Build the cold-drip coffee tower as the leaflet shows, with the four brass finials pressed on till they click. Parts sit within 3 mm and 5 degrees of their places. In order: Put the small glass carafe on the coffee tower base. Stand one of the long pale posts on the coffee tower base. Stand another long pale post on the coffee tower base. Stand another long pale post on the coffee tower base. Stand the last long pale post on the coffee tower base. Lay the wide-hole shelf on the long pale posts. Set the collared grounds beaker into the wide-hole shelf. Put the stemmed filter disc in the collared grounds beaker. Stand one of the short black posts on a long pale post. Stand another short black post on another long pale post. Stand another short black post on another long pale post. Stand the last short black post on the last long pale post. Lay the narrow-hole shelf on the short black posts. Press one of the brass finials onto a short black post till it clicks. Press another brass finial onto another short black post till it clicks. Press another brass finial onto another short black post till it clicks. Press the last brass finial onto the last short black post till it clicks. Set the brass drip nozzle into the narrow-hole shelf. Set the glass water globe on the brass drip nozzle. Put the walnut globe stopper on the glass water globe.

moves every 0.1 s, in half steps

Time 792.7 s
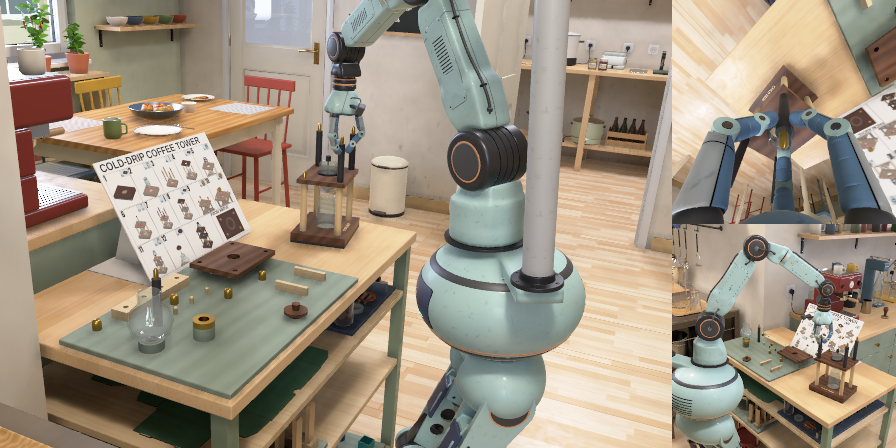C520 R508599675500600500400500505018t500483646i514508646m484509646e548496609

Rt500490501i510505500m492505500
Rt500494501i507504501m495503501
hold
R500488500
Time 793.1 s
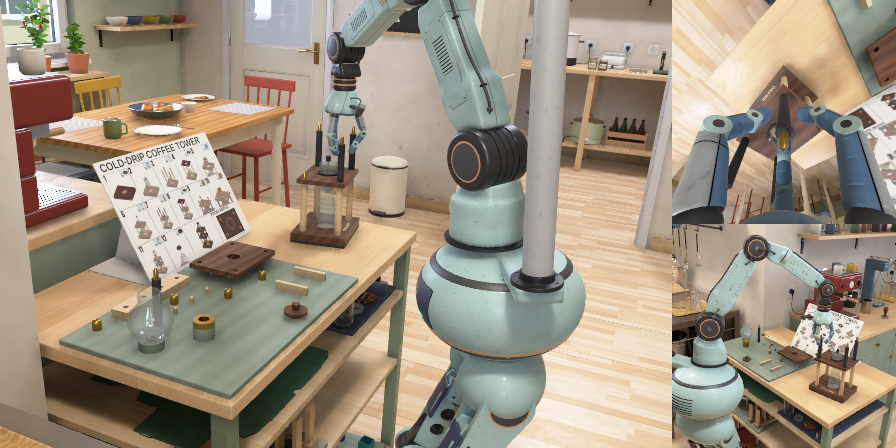C520 R508599675500600500400500505034t500475647i522513647m478512647e548496609

R500470500
R494452489500498500500i499500500
R482442471500494500500
R464454450500488500500
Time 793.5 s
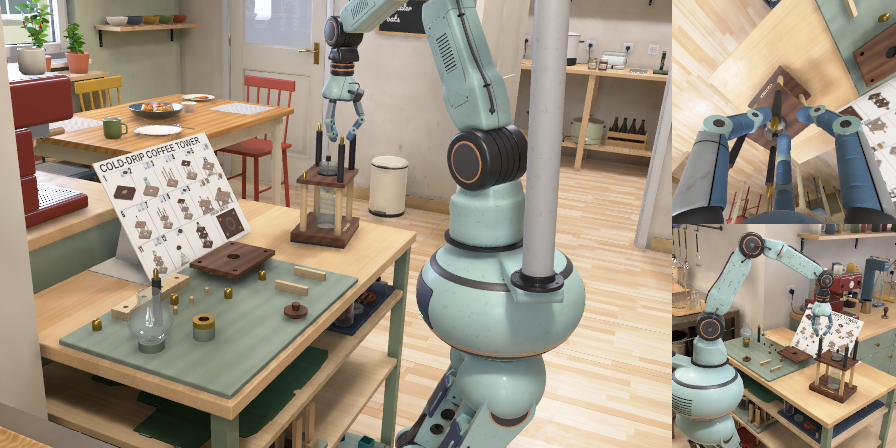C520 R505589671500600501400500502034t500475647i522513647m478512647e549493604

R450486430500482500500
R443510418499480498500
R440520415497478500500
R440524415498478501500
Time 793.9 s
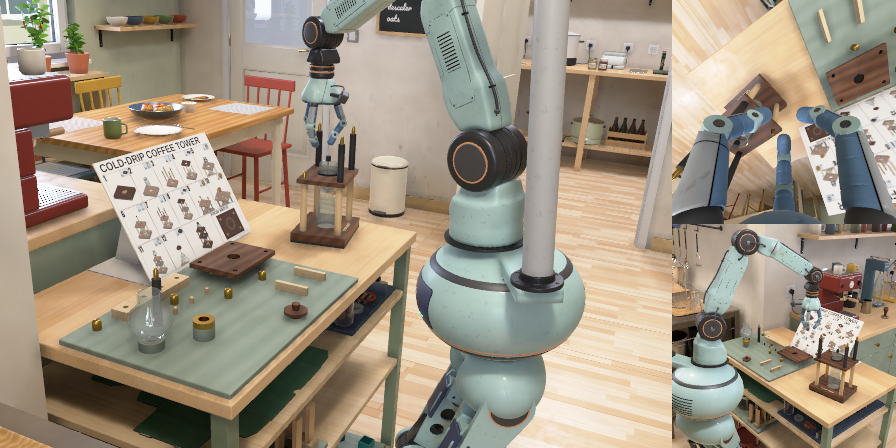C520 R493591653500600500401500486034t500475647i521513647m478512647e548491596

R442526416498480501500
R442526416498480501500
R442526416498480501500
R442526416498480501500
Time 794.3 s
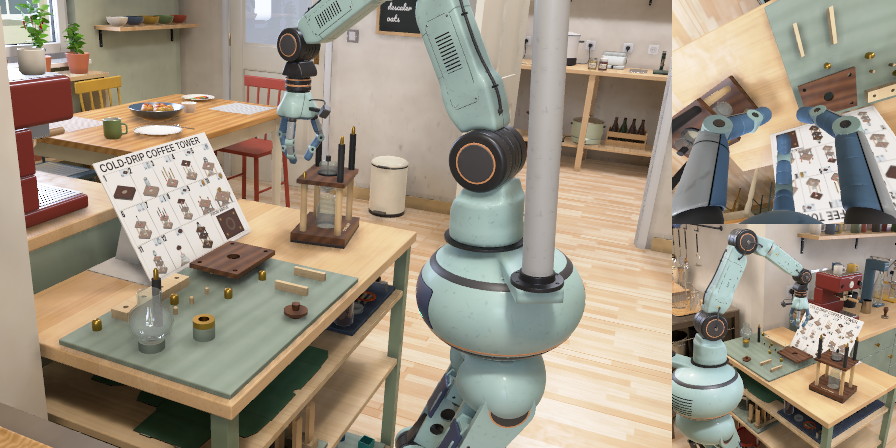C520 R480597634500600500404500472034t500475647i521513647m478512647e543492591

R442524416500480500500
R442526416500480500500
R442526416498480501500
R442524416498480501500
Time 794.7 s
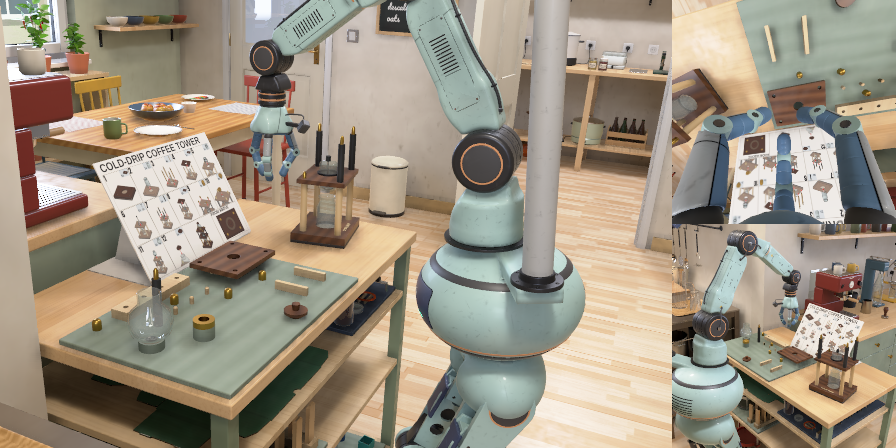C520 R467602615501600501410501457034t500475647i521513647m478512647e537494587

R442524416498478501500
R442526416498478501500
R442526416498480501500
R440526417498480501500
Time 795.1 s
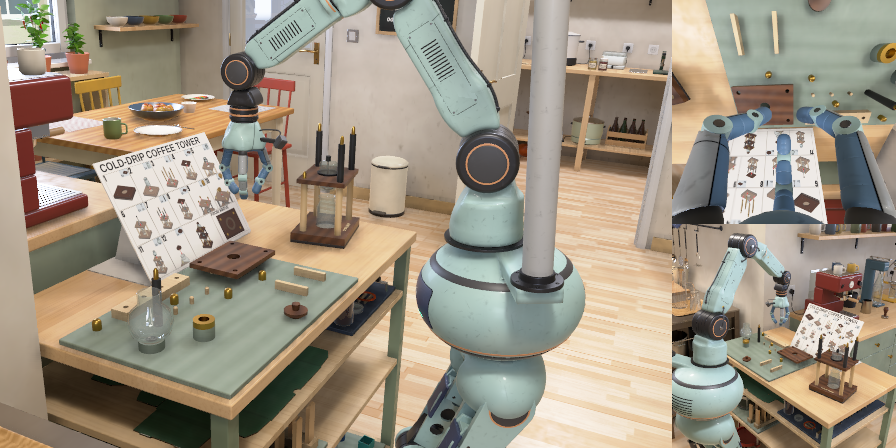C520 R455608597501600501417501444034t500475647i521513647m478512647e528498582

R442526416498480501500
R442526416498480501500
R442524416498480501500
R442524416498480501500
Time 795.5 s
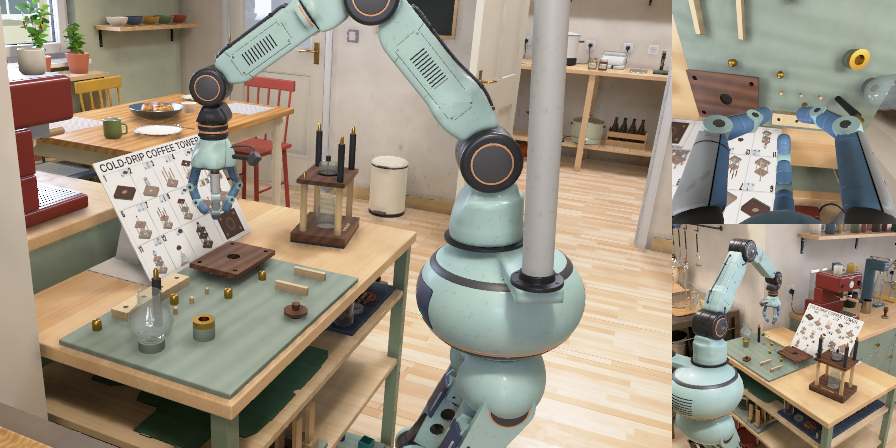C520 R442613578501600500427501432034t500475647i521513647m478512647e518505576

R440526415498478501500
R440526415500478503500
R440526417500480503500
R444524419498482501500
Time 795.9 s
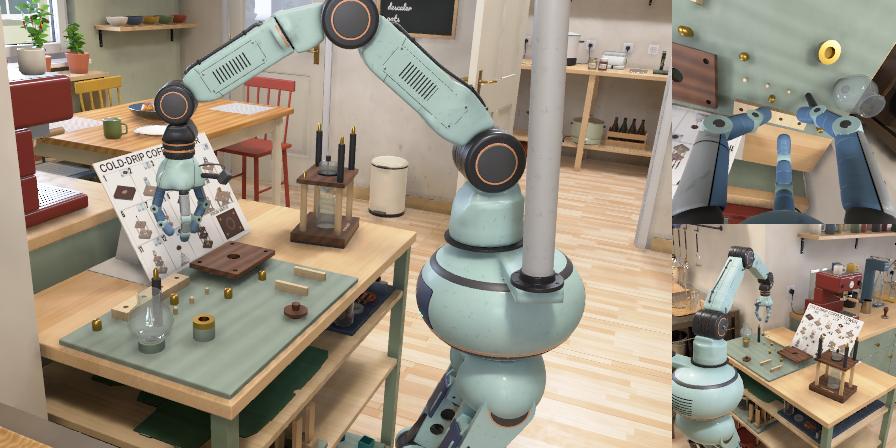C520 R429619560500600501439501421034t500475647i521513647m478512647e508515568

R450522430498482501500
R457522442498484501500
R469524456498490501500
R482524471498494501500
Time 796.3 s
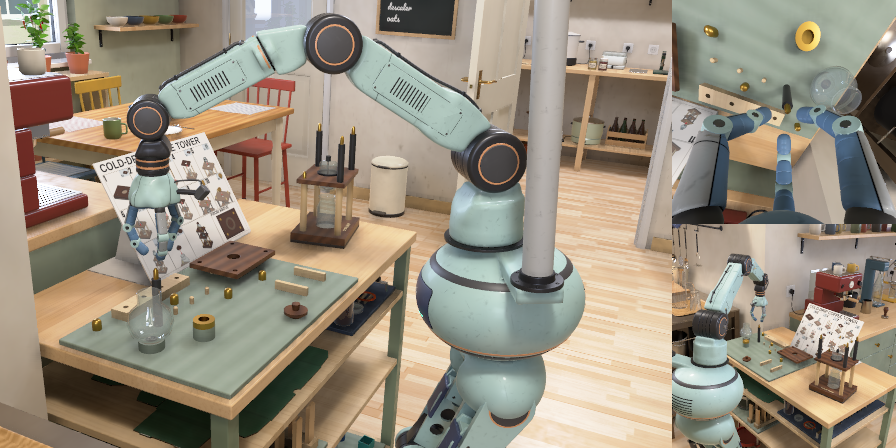C520 R421624548501600500447500415034t500475647i521513647m478512647e500526561

R493522488
R499514498
R501508502
hold
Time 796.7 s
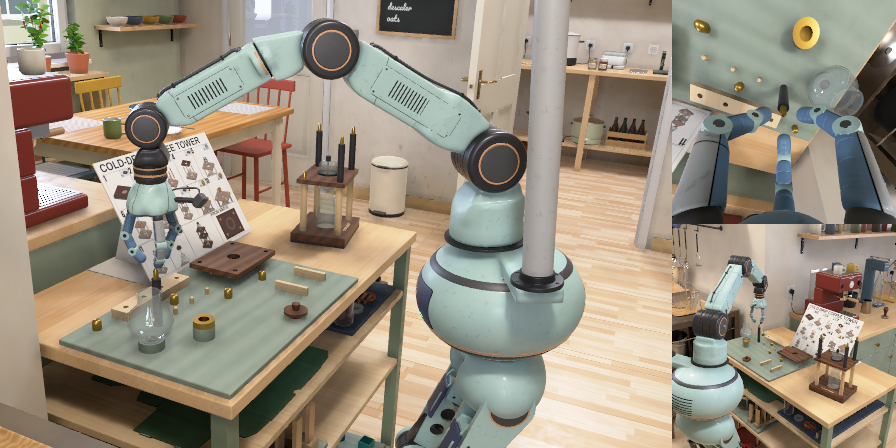C520 R421627547500600500447500415034t500475647i521513647m478512647e499528560

hold
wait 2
R498520501
R500542503
R501552502
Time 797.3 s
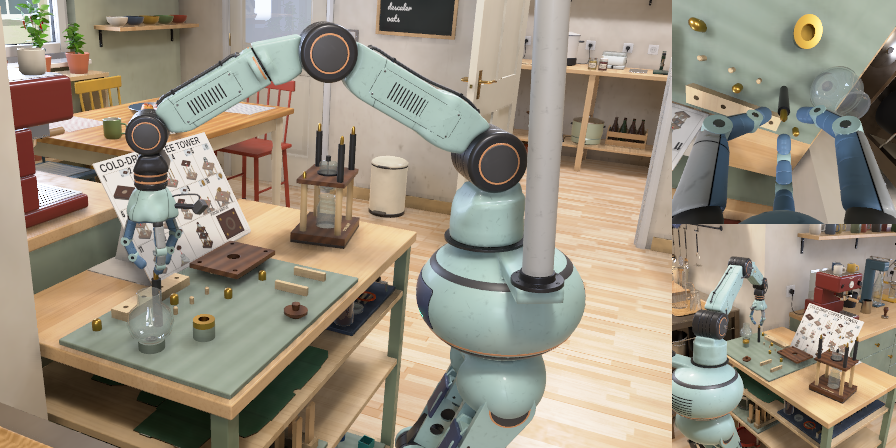C520 R421631547500600500447500415034t500475647i521513647m478512647e498530560

R500550500
R500542500
R500526500
hold
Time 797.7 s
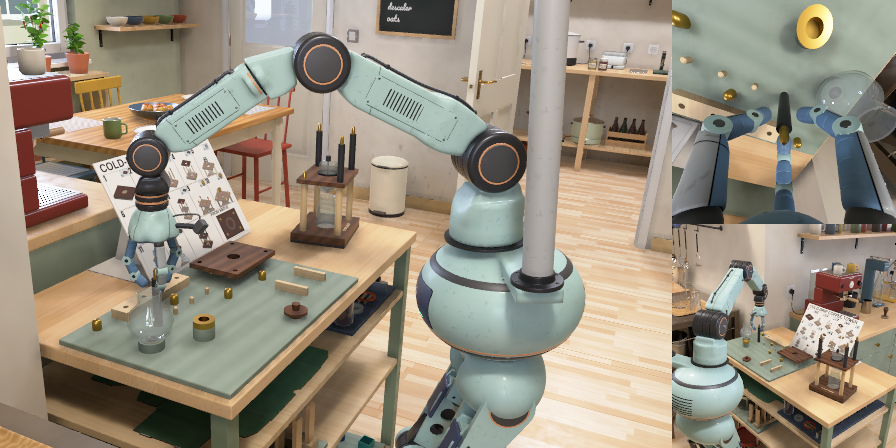C520 R421640547500600500447500415034t500475647i521513647m478512647e495534560

R500502500
hold
hold
Rt500512500i489493500m511494500
hold
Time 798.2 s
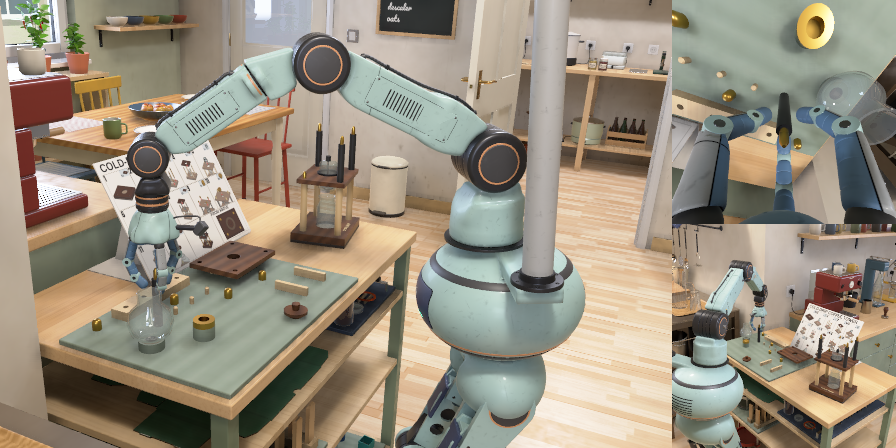C520 R421640547500600500447500415029t500478647i520512647m480511647e495534560

Rt500509500i492495499m508496499
Rt500508497i489494495m511494495
Rt500514492i481489488m519489488
Rt500518489i477487483m523486483
